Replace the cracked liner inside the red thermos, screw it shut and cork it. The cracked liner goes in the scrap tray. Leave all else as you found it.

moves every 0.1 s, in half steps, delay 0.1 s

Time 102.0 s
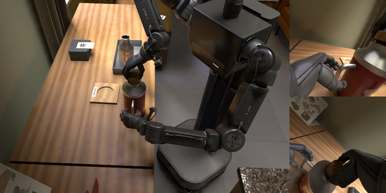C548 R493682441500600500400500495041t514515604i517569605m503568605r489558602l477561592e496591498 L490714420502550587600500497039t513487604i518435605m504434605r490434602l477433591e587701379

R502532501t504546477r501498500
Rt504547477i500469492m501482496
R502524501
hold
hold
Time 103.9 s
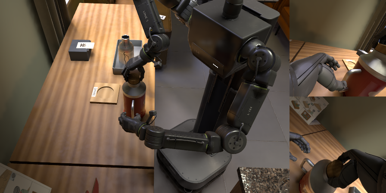C548 R493683441500600500400500495047t515511604i518572605m502570604r489560602l477563592e496591497 L490708409502550587600500498040t513487604i518435605m504434605r490434602l477433591e586698376

R502414514t499487500i500511500m501512501r500515500l500515499 L517420450
R503400542t498490501i500507500m501508501r500514500e532462595 L518434473
R503400572t499496501i500502500m501502500e534468621 L515452492
R505420595i500497500m500497500 L509472500
R505442604t500501500i500496500
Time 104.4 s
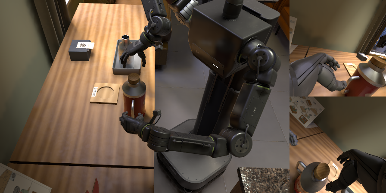C548 R493666448499600500400499494068t513500604i518581605m503580605r489577602l477577591e501585511 L492695401502550587600500498040t513487604i518435605m504434605r490434602l477433591e587692369

R504468588t500501500
R503482564
R501492537
R502496517
hold
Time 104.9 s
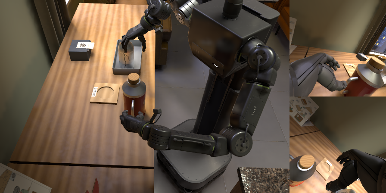C548 R493660463499600500400499494064t513501605i518577605m503578606r489577602l477577591e504587532 L492694401502550587600500497040t513487604i518435605m504434605r490434602l477433591e587691369

R504500502
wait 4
L504498500
hold
hold
hold
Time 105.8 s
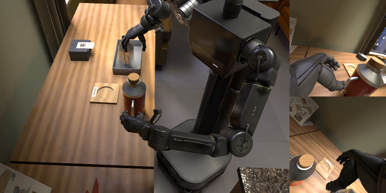C548 R493660463499600500400499494064t513501605i518577605m503578606r489577602l477577591e504587533 L493694401502550587600500497040t513487604i518435605m504434605r490434602l477433591e587692369

hold
hold
hold
hold
hold
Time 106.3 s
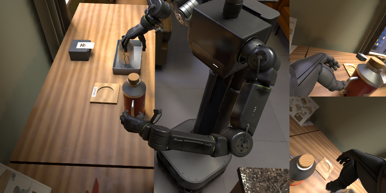C548 R493660463499600500400499494064t513501605i518577605m503578606r489577602l477577591e504587533 L493693401502550587600500497040t513487604i518435605m504434605r490434602l477433591e587692369

hold
hold
hold
hold
hold
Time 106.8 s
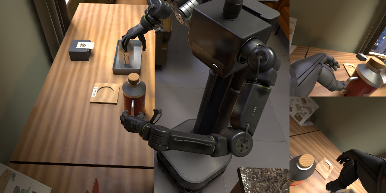C548 R493660463499600500400499494064t513501605i518577605m503578606r489577602l477577591e504587533 L493693401502550587600500497040t513487604i518435605m504434605r490434602l477433591e587692369

done
